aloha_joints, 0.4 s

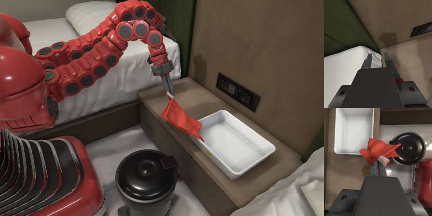R joints -73 34 34 10 -42 -40 72, 614 -150 546, 11 -41 -91, -99 3 -14, 3. L joints 29 34 -19 8 -6 -29 -2, 858 200 637, 72 9 -68, -9 -97 -23, 36. Torso joints 88. Camera 186 -735 1043, 43 66 -62, 84 -54 2
[0.514, 0.595, -0.335, 0.145, -0.106, -0.510, -0.030, 0.45, -1.272, 0.595, 0.598, 0.168, -0.740, -0.695, 1.255, 0.04, 0.088]

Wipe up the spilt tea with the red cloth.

[0.515, 0.594, -0.335, 0.146, -0.105, -0.511, -0.031, 0.45, -1.240, 0.666, 0.615, 0.056, -0.583, -0.639, 1.422, 0.00, 0.088]
